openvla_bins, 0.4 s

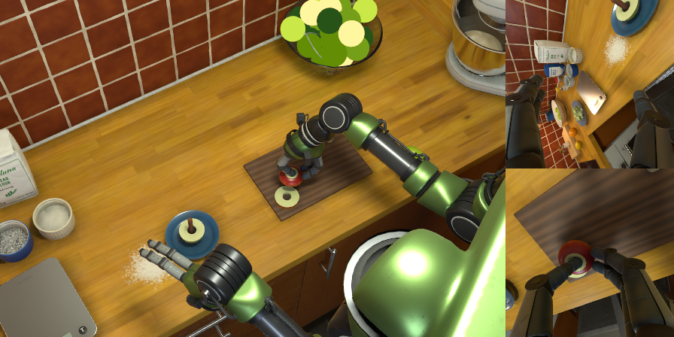R 113 7 1608, -1 51 86, 99 -12 9, 12, tips 0 -19 145, 12 10 147, -12 10 146. L -157 205 1309, -64 -7 77, 49 72 48, 126, tips 0 75 145, 12 -74 147, -12 -74 147. Camera 1443, 1 -52 -85

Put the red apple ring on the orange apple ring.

124 145 127 128 128 128 15 128 128 128 128 128 128 128 128 128 128 128 128 128 128 128 255 128 128 128 128 128 128 128 128 128
